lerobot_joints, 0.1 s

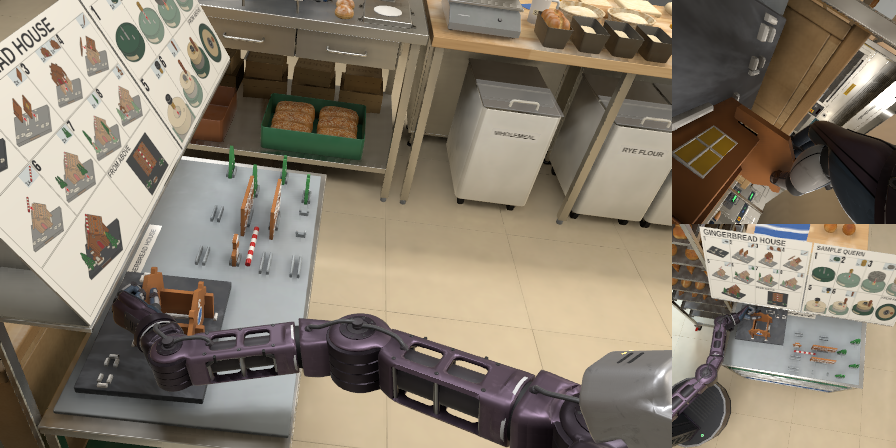R joints 73 8 -86 46 -7 -60 11, 754 -137 125, 49 -85 -20, 86 50 -3, 4, tips 13 31 104, 20 47 105, 6 47 105, -9 36 47, -18 35 43. Torso joints 636. Base. Camera 194 290 855, 36 -69 -63, -84 -54 11
{"j1.pos": 73.4, "j2.pos": 7.8, "j3.pos": -85.6, "j4.pos": 45.8, "j5.pos": -6.9, "j6.pos": -60.0, "j7.pos": 11.1, "grip.pos": 4, "thumb_x.pos": 12.6, "thumb_y.pos": 31.0, "thumb_z.pos": 104.4, "index_x.pos": 20.1, "index_y.pos": 47.4, "index_z.pos": 105.3, "middle_x.pos": 5.7, "middle_y.pos": 46.9, "middle_z.pos": 105.4, "ring_x.pos": -8.7, "ring_y.pos": 36.0, "ring_z.pos": 46.7, "little_x.pos": -18.2, "little_y.pos": 34.6, "little_z.pos": 42.9, "t1.pos": 636.3, "forward.pos": 0.0, "left.pos": 0.0, "turn_left.pos": 0.0}

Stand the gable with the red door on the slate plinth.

{"j1.pos": 72.8, "j2.pos": 8.2, "j3.pos": -85.7, "j4.pos": 46.3, "j5.pos": -7.7, "j6.pos": -59.6, "j7.pos": 12.1, "grip.pos": 0, "thumb_x.pos": 12.8, "thumb_y.pos": 43.0, "thumb_z.pos": 100.4, "index_x.pos": 19.1, "index_y.pos": 42.3, "index_z.pos": 103.6, "middle_x.pos": 4.8, "middle_y.pos": 40.6, "middle_z.pos": 102.3, "ring_x.pos": -9.0, "ring_y.pos": 35.4, "ring_z.pos": 47.1, "little_x.pos": -17.9, "little_y.pos": 34.6, "little_z.pos": 43.0, "t1.pos": 636.2, "forward.pos": 0.0, "left.pos": 0.1, "turn_left.pos": 0.0}
